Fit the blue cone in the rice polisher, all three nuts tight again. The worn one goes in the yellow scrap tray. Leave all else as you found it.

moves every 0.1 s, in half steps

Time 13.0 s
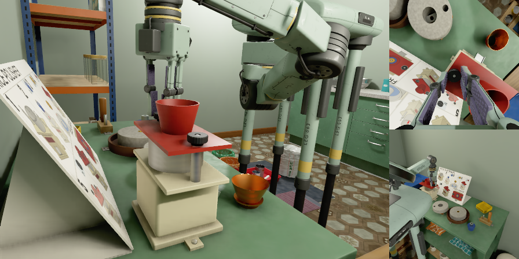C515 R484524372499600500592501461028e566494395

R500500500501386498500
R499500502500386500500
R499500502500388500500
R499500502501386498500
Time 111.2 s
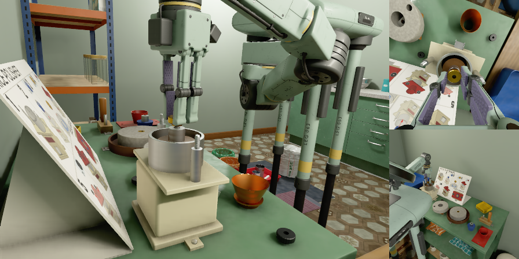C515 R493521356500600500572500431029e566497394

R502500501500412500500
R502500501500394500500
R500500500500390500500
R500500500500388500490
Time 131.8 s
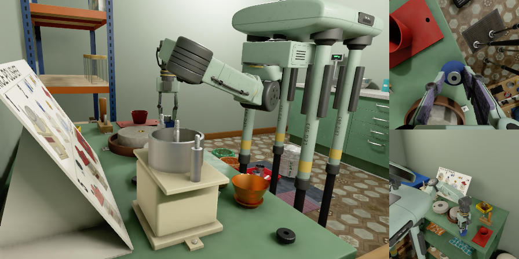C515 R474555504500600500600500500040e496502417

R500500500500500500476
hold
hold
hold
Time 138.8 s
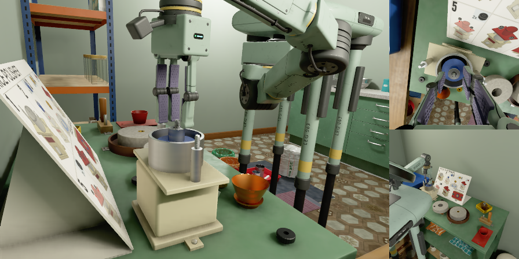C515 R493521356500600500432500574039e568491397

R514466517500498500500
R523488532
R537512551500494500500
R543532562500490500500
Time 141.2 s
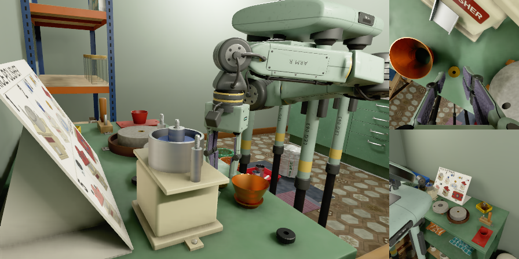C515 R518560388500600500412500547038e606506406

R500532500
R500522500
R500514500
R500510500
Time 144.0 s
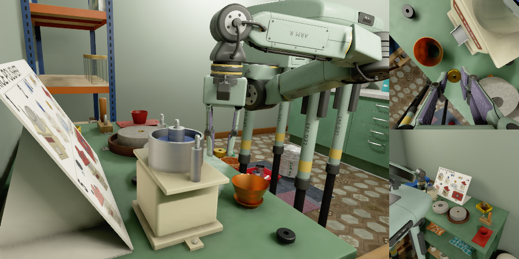C515 R515543384500600500400500508028e601494408

R467408449498438499500e446478479
R464416441500444500500e437496469
R460422435500448500500e427486473
R452438429498456499500e418478478
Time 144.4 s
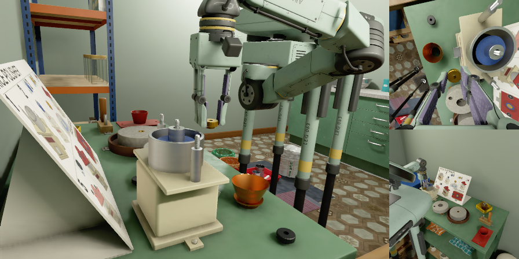C515 R507525372500600501406500467028e588490403

R443450426498464499500e409472483
R445466435498478499500
R451480447498488499500
R466494464
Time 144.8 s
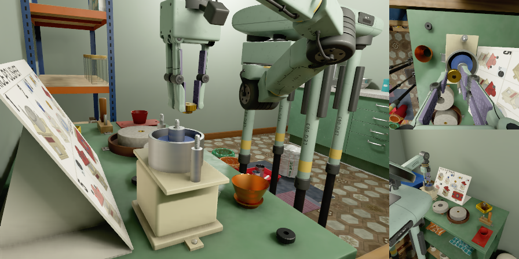C515 R496516359500600501414501450028e570486400

R479506478
R491512490497500501500
R497512497
hold
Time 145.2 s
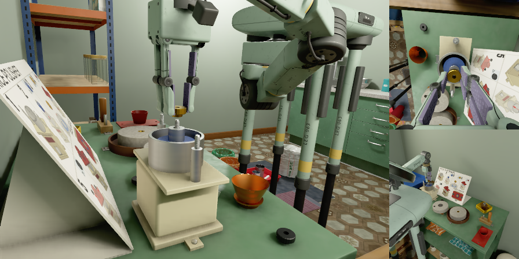C515 R493518356500600500414500449028e567486399

hold
hold
hold
R500504500
R500508500
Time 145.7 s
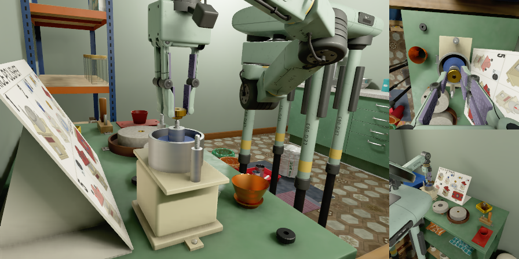C515 R493519356500600500414500449028e567487399

R500510500
R500510500
R500512500
R500510500500508500500
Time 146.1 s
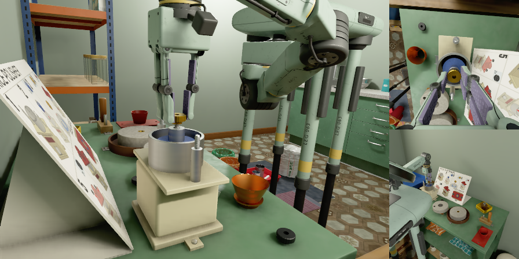C515 R493521356500600500414500450028e568488398

R500506500500546500500
R500502500500588500500
R501502498500608500500
R501502498500614500500
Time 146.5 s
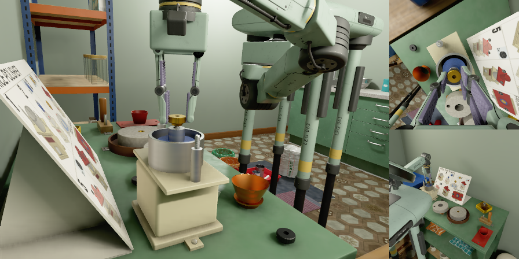C515 R493521356500600500400500509028e567491397

R500502500500614500500
R500502500500616500500
R500502500500612500500
R498502499500612500500e500502500
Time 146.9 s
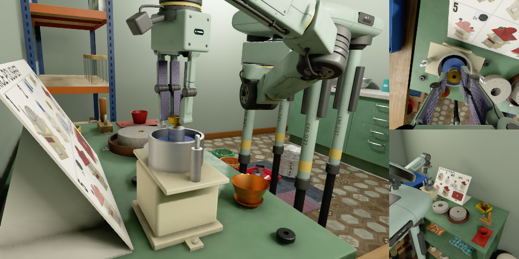C515 R493521356500600500439500580028e567494395

R498502499500614500500
R498502499500614500500
R498502499500616500500e502498501
R500502500500612500500e505490504
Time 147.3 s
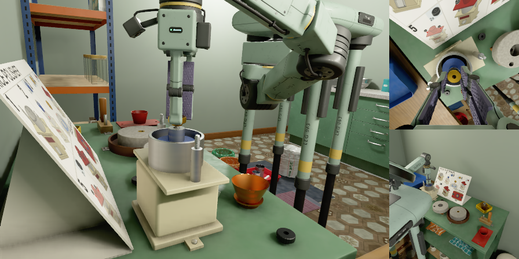C515 R493521356500600500517500599028e567494395

R500502500500614500500
R500502500500616500500
R498502499500614500500e499496502
R498502499500614500500
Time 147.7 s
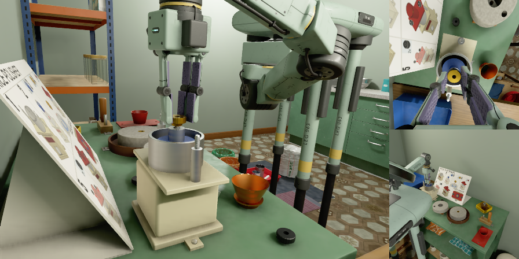C515 R493521356500600500584500554028e567494395

R500502500500614500500
R500502500500614500500e500498500
R500502500500614500500e503490503
R500502500500616500500
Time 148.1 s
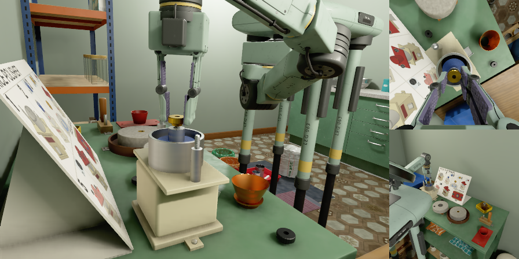C515 R493521356500600500597500475028e567494395

R500502500500616500500
R500502500500608500500
R500502500500566500500
R500502500500524500500
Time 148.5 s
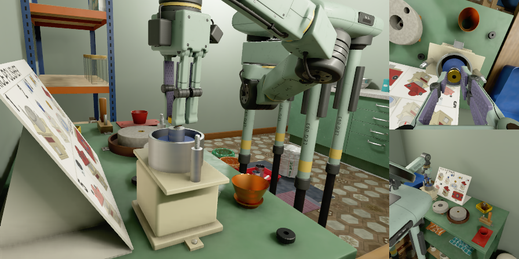C515 R493521356500600500565500424028e566496394

R500502500500504500500
hold
hold
R500502500500494500510
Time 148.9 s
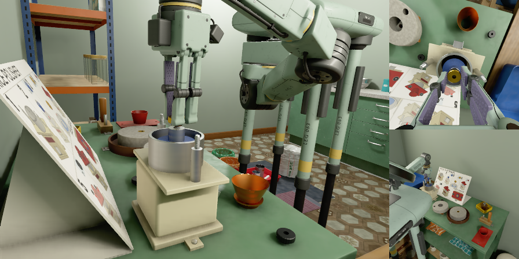C515 R493521356500600500564500423028e566496394

R500502500500484500506
R500502500500448500500
R500498500500410500500
R500498500500392500500
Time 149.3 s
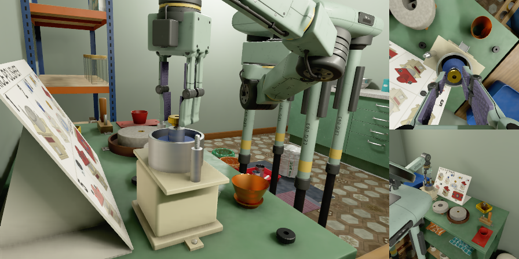C515 R493521356500600500591500459034e567495395

R500498500500390500500
R500500500500390500500
R500500500500390500500e504476510
R502500501500390500500
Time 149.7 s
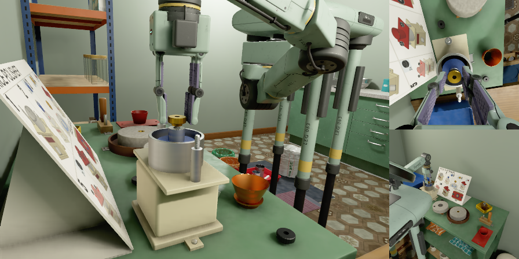C515 R493522356500600500593500537034e567491397

R500498500500388500500
R500500500500388500500
R500500500499388502500
R502500501499390502500
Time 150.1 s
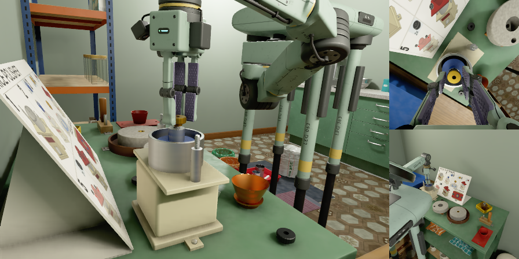C515 R493522356500600500537500593034e568487399

R501498498500390500500
R500500500500388500500e498494504
R498500499500390500500
R500500500500388500500e500502500
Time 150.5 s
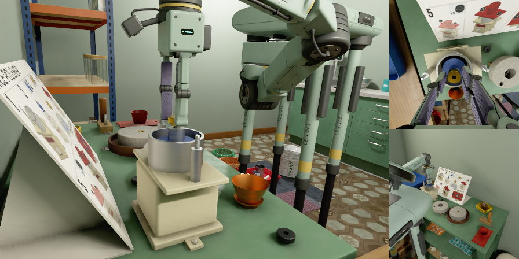C515 R493521355500600500458500591034e568484400

R500498500500388500500e501502498
R500500500500390500500
R500500500500386500500e500500500
R500500500500386500500
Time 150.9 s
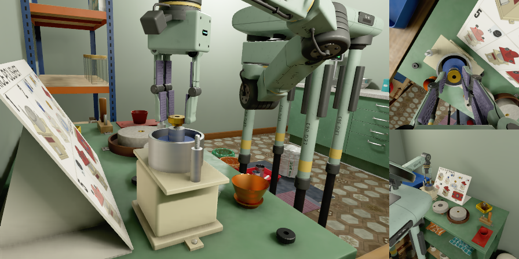C515 R493521356500600500405500532034e568484400

R500502500500388500500e501506498
R500498500500388500500e501504498
R499500502500388500500
R500500500500388500500e500500500
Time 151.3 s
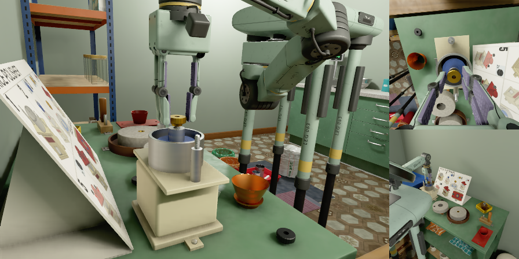C515 R493521356500600500411500454034e568484400

R500500500500390500500
R500500500500388500500e499506497
R500498500500388500500e499504497
R500500500500388500500
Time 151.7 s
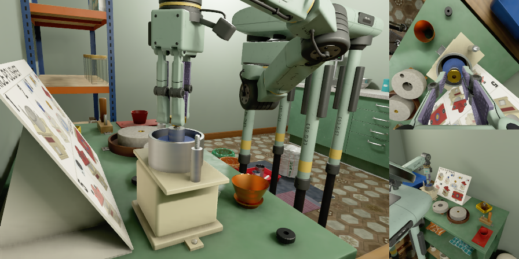C515 R493521356500600500471500404034e568484400

R500500500500394500487
R500500500500436500500
R500500500500488500500
R500500500500546500500
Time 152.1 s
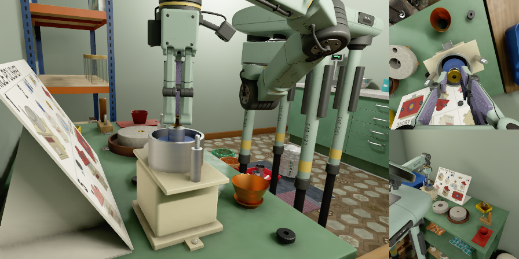C515 R493521356500600500504500400029e568482402

R500500500500590500500
R500500500500608500500
R500500500500614500490
R500500500500614500500
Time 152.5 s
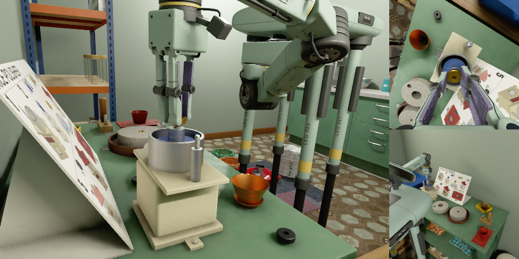C515 R493521356500600500432500426028e568486399

R500500500500614500500
R498500499500610500500
R498500499500612500500e497526488
R498500499500614500500
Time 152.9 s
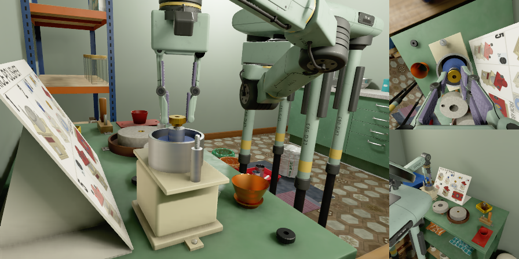C515 R493521356500600500400500498028e568491397

R500500500500612500500
R498500499500612500500
R498500499500612500500
R498500499500612500500e500498500
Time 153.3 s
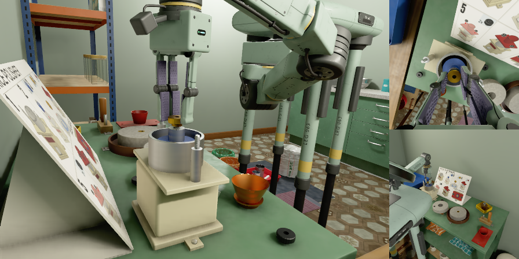C515 R493521356500600500430500571028e567494395

R498500499500614500500
R500500500500614500500
R500500500500614500500e500502500
R500500500500614500500e502490505
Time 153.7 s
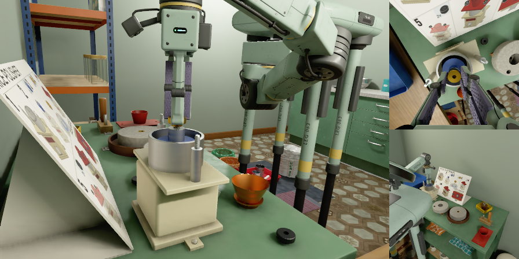C515 R493521356500600500503500600028e567495395

R500500500500614500500
R500500500500614500500
R500500500500614500500e501494503
R500500500500614500500
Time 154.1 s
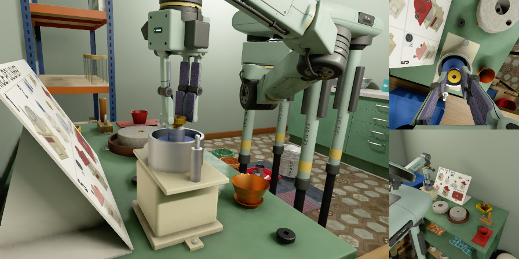C515 R493521356500600500576500566028e567494395

R500500500500612500500
R500500500500612500500e500500500
R500500500500614500500e502488505
R500500500500612500500
